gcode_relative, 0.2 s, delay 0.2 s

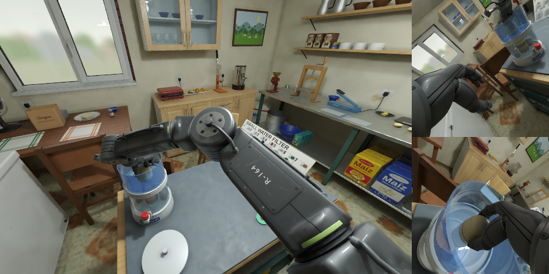R 631 -9 237, 0 0 -100, 79 -61 0, 49, tips 13 8 105, 21 70 105, 6 70 105, -8 34 49, -18 33 44. L 460 349 261, 28 -12 -95, -87 39 -31, 40, tips 12 -13 104, 20 -66 105, 5 -65 105, -9 -33 56, -18 -32 50. Base. Head -26 32. Camera 134 -36 668, 76 -37 -53, -44 -90 0

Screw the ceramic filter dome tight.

T1 G91 G1 X-0.2 Y0.2 Z0.5 A0.5 B-0.2 C0.8 S36.5
T1 M100 (thumb) -2.1 -20.0 2.9
T1 M100 (index) 1.3 9.5 0.6
T1 M100 (middle) 0.2 9.4 1.7
T1 M100 (little) -0.3 -1.1 1.0
T2 G91 G1 X0.0 Y0.0 Z0.0 A0.0 B0.0 C0.0 S40.1
